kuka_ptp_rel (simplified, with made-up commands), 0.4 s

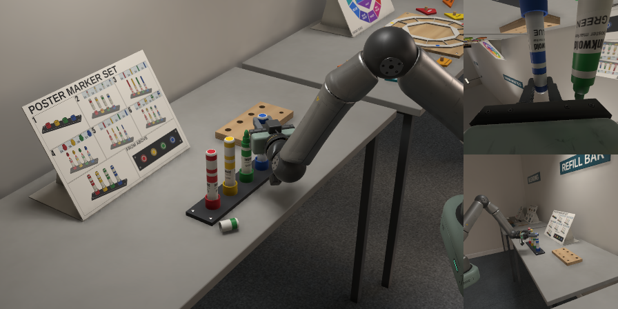R joints -12 43 -18 114 -103 71 -21, 572 -239 929, 30 -95 0, 95 30 0, 25. Torso joints 430. Base. Camera 529 1259 1712, 7 -86 -51, -100 -7 -1

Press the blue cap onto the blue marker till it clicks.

PTP_REL {A1 0.13, A2 1.62, A3 0.08, A4 -0.44, A5 -0.05, A6 0.27, A7 1.28}
GRIP(0.0)
